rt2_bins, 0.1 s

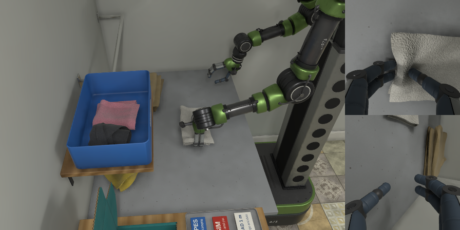R 336 -203 86, 77 0 -64, 64 0 77, 43, tips 0 -30 146, 12 30 147, -12 30 147. L 460 161 18, 5 -8 -100, 1 -100 8, 23, tips 0 19 143, 12 -20 145, -12 -21 145. Base. Camera 574 1041 1001, -1 -73 -68, -100 4 -3

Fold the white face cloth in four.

0 128 128 128 128 128 128 168 128 128 128 128 128 128 128 128 128 128 127 128 127 128 128 255 128 127 128 128 130 128 128 130 128 128 128 128
